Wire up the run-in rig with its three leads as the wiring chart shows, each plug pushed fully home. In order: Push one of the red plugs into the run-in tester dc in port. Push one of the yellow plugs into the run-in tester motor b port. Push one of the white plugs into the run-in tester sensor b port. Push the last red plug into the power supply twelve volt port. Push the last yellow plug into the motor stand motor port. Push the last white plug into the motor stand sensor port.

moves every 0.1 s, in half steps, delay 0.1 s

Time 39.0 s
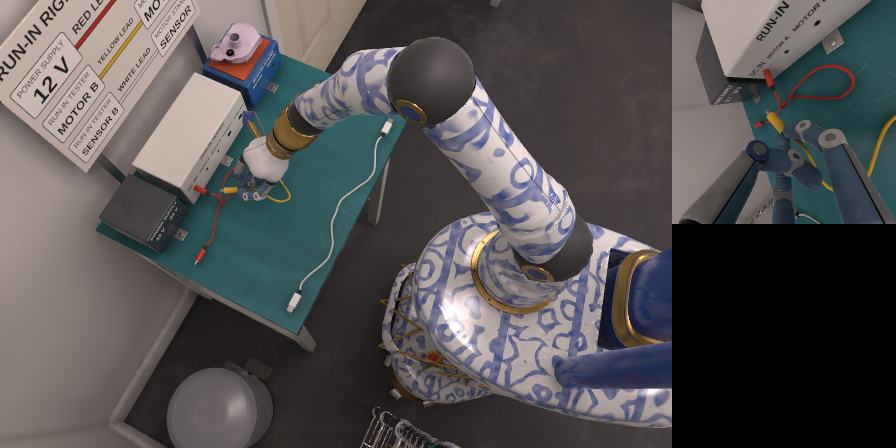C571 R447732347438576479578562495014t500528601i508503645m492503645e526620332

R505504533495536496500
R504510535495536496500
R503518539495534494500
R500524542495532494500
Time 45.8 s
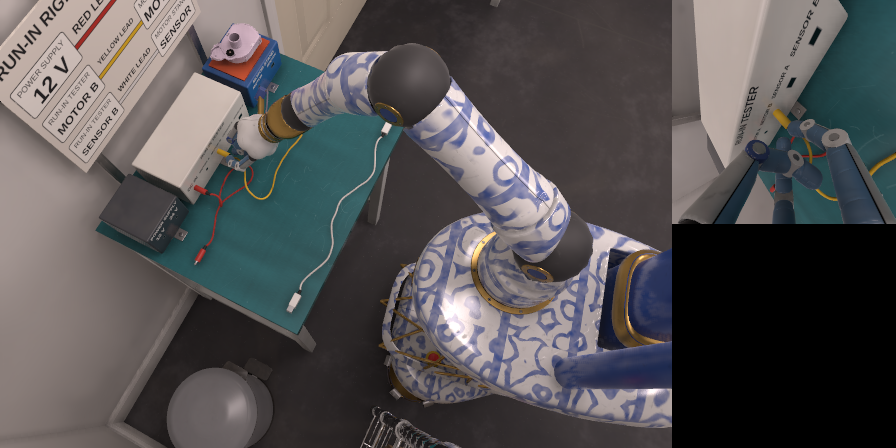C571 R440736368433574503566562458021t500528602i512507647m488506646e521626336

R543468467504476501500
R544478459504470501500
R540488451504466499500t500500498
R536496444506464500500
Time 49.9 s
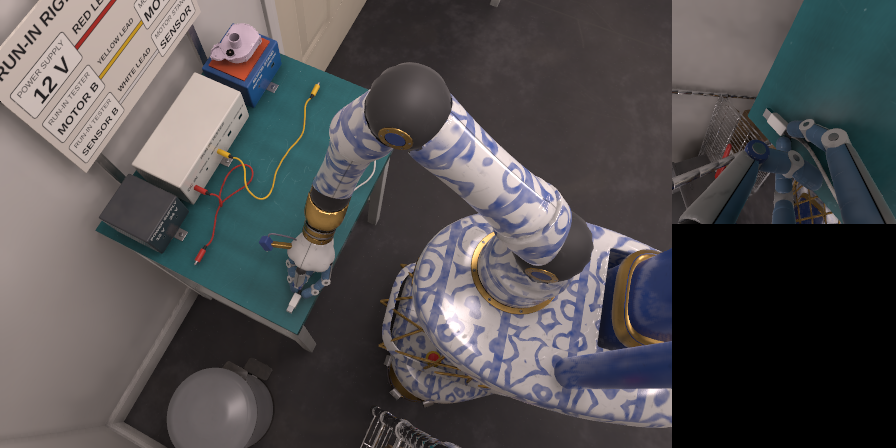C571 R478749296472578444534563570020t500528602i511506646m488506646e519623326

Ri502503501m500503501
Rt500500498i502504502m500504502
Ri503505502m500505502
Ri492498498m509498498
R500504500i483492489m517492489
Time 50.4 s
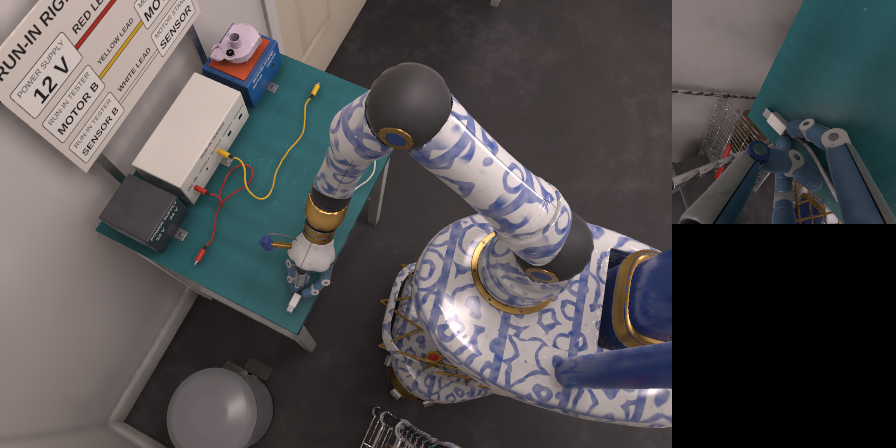C571 R478749296472578444534563570020t500528601i512506646m489506647e519623326

hold
Rt500500501i487495492m513496492
Rt500500502i488499494m512501495
Rm511502495
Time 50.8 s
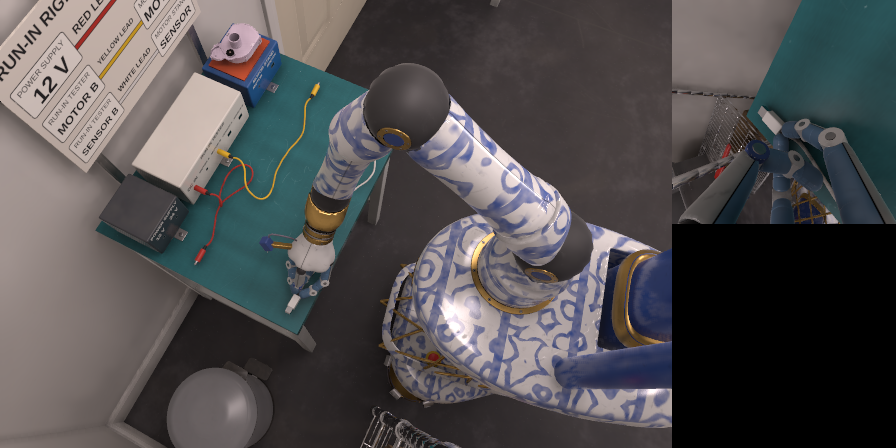C571 R478750296472578444534563570014t500528601i509501644m492500644e519623326

hold
hold
hold
hold
R500494500
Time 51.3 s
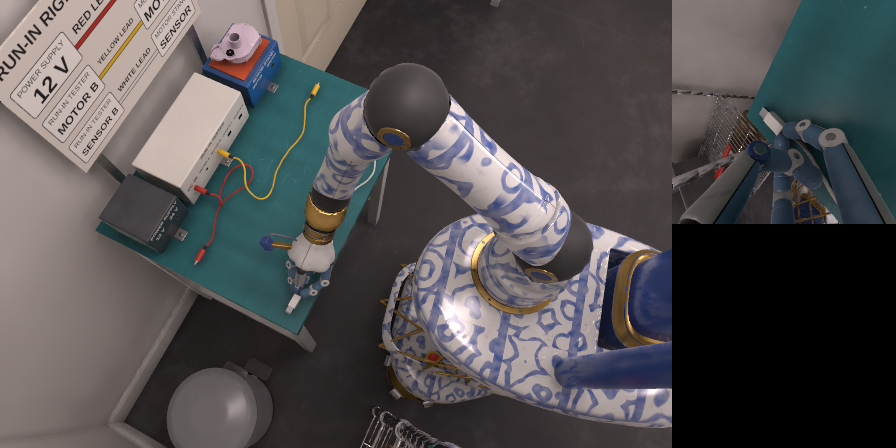C571 R478749296472578444534563570014t500528602i508502644m492502644e519623326

R500486500
R501476502500502500500
R500464508500508500500
R498452514500516500500
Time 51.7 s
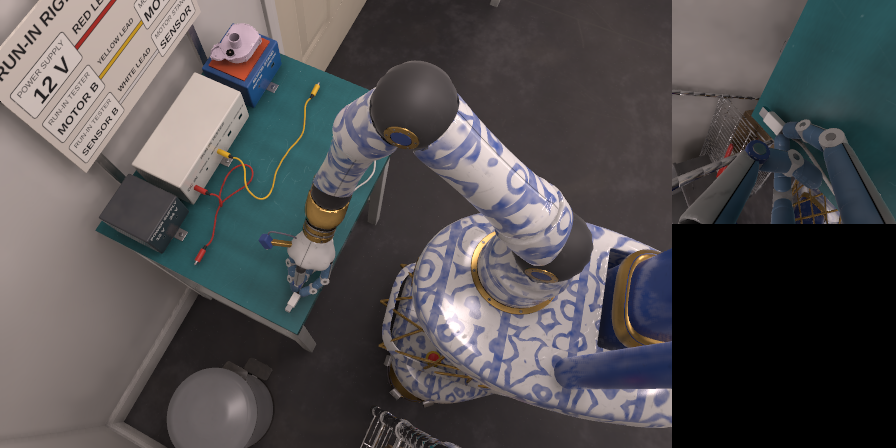C571 R478746297472578444535563570014t500528602i508502644m492502644e521621326

R496446522500522500500
R494448534501528498500
R492456546501534498500
R491470558500536500500
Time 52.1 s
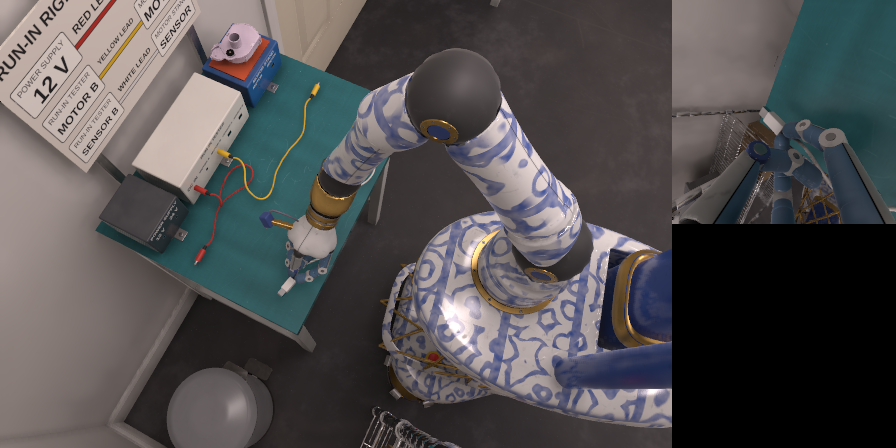C571 R476735303462578451548562562014t500528603i508502644m492502644e530613323

R489484570500536500500
R487494578501536498500
R486498581502536499500
R486498581502536501500
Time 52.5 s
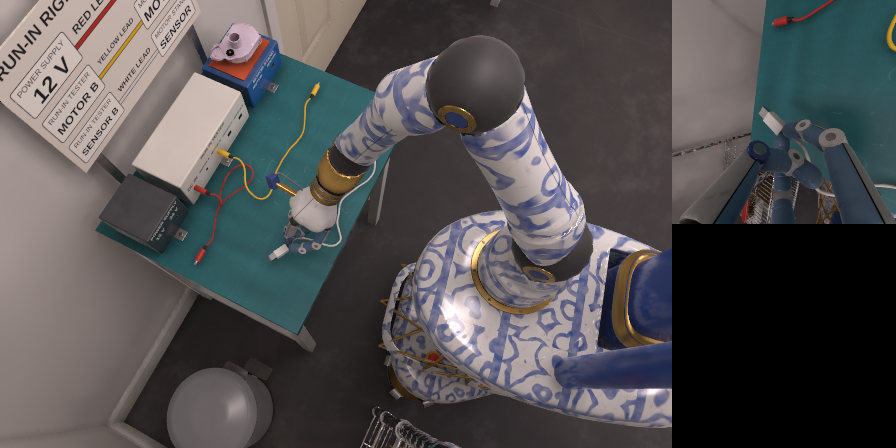C571 R473732318451579462563562547014t500528602i508502644m492502644e535610324

R488498582502538501500
R486500581502538501500
R486500581502536499500
R485500583501536498500
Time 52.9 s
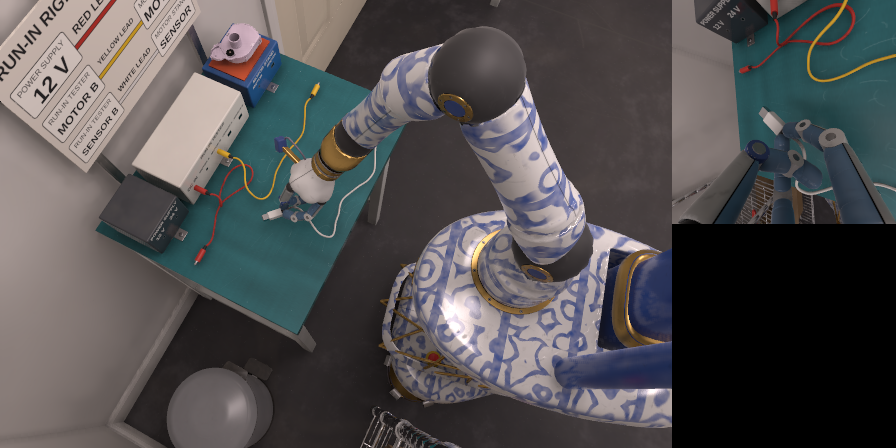C571 R470732336443579478574561529014t500528602i508502644m492502644e536610327

R485498583500538500500
R486498581502538501500
R486498581502536499500
R484500581502536499500
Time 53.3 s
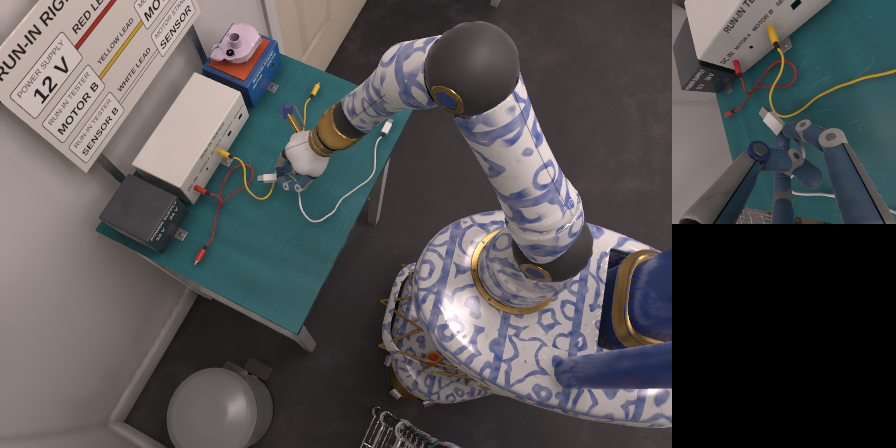C571 R467732355440580494579560508014t500528602i508502644m492502644e535612330

R482502578502536499500
R484504574502536499500
R483512568502534501500
R484520558504532501500
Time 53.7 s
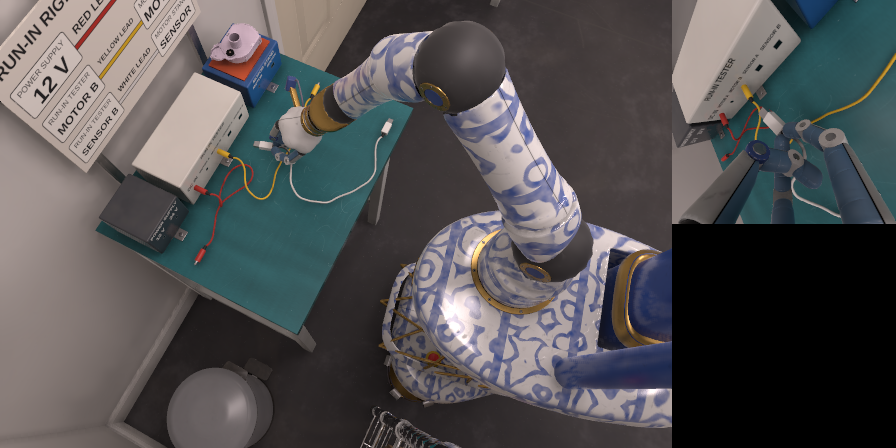C571 R463733372441580510579559487014t500528602i508502644m492502644e533615333

R483526549502530499500
R484528539502524499500
R486526531502520501500
R489518522502516501500
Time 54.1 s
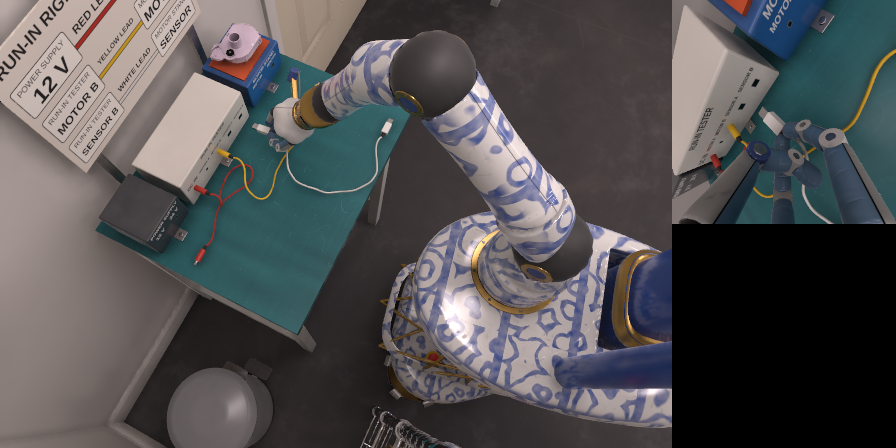C571 R460739382445581522575559472014t500528603i508502644m492502644e526621335

R493512515502510501500
R498506508
hold
hold
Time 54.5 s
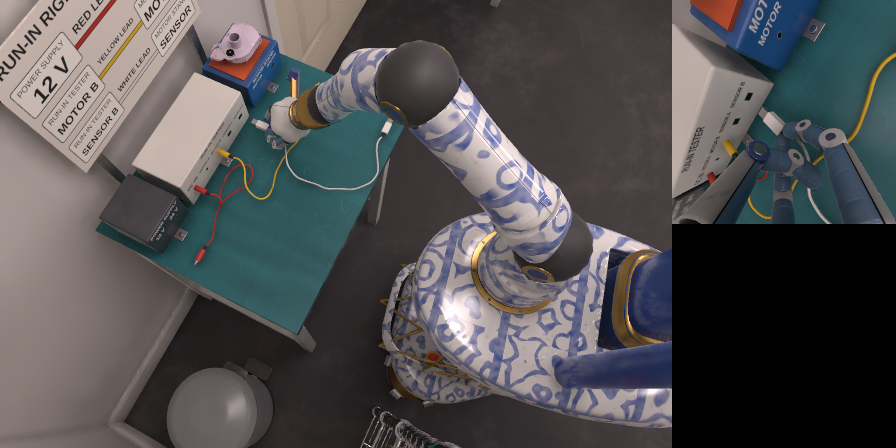C571 R459741385446580526573560468014t500528602i508502644m492502644e522624334

R495500503501502498500
R488500505
R481498507499500496500
R476498509497500495500
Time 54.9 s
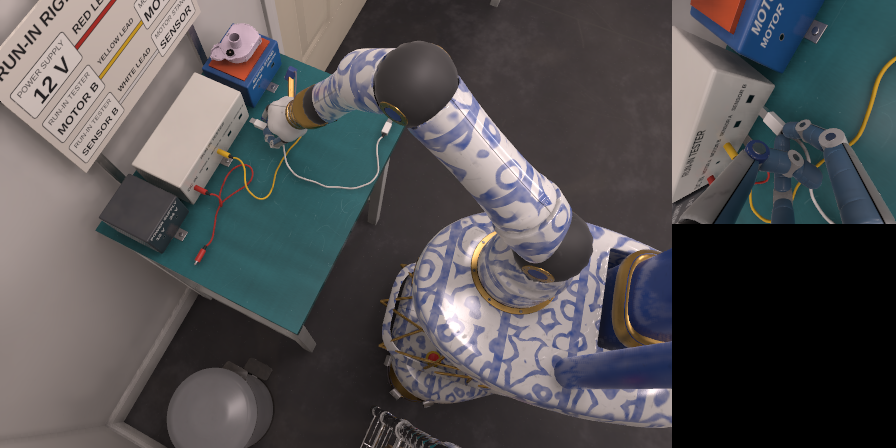C571 R457741386447581526574559467014t500528602i508502644m492502644e522624335

R478498512
R480498511501500498500
R485496508
R489498507
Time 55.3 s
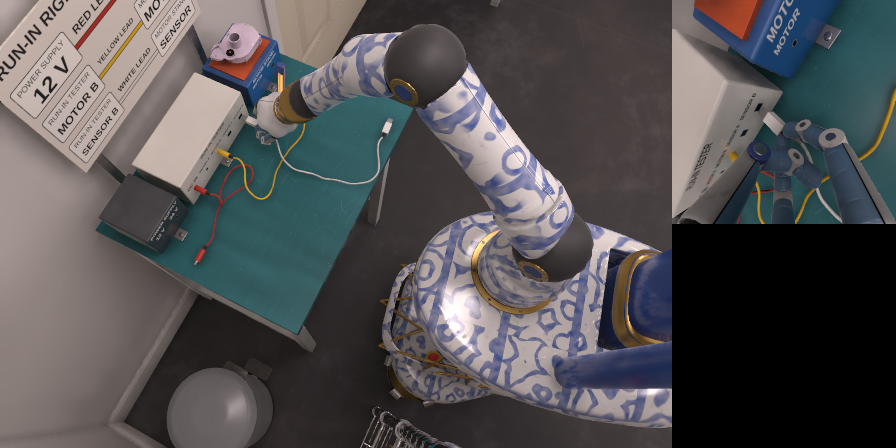C571 R453741388450582526576556467014t500528602i508502644m492502644e525626342

R493498504
R495498503
R498500501
hold
